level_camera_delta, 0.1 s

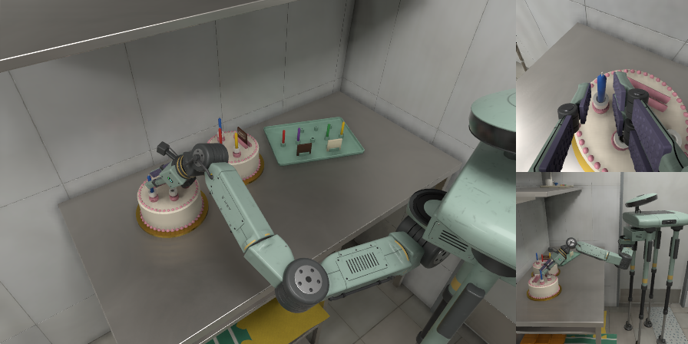R -290 724 775, -71 62 33, 41 0 91, 25. Base. Camera 897, 0 67 75, 100 0 0

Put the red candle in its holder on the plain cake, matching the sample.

R528483496500501499500 B500500500
